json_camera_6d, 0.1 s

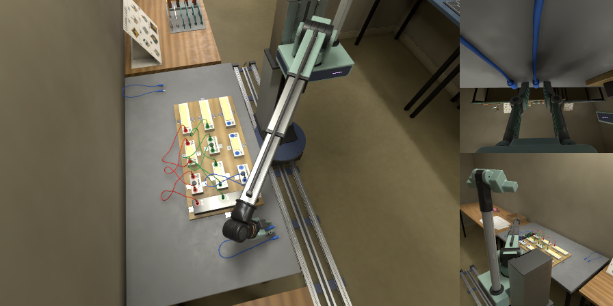R 168 315 1063, 65 16 74, -35 -80 48, 27. Base. Camera 1096, 0 -52 -86
{"arm": {"position": [0.168, 0.315, 1.063], "rotation": [-0.676, 0.572, 0.465, -0.349, -0.804, 0.482], "gripper": 0.027}, "base": [0.000, 0.000, 0.000]}

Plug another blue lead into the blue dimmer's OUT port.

{"arm": {"position": [0.167, 0.318, 1.068], "rotation": [-0.677, 0.571, 0.464, -0.349, -0.804, 0.482], "gripper": 0.027}, "base": [0.000, 0.000, 0.000]}
